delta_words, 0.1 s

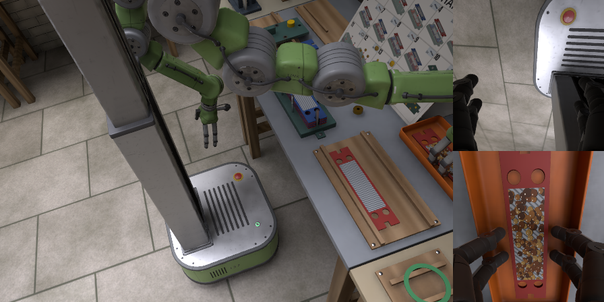R 447 779 507, 0 100 0, -96 0 -29, 58, tips 19 -37 146, 18 37 147, -18 37 147, -18 -37 147. L -250 1076 952, -27 96 5, 28 12 -95, 126, tips 18 74 147, 18 -74 147, -18 -74 147, -18 74 147. Base. Camera 1601, -12 78 61, 99 15 0

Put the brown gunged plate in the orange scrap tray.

R left 1 up 24 open 9t500498500i500506500m500507500r500490500 L right 0 B500500500
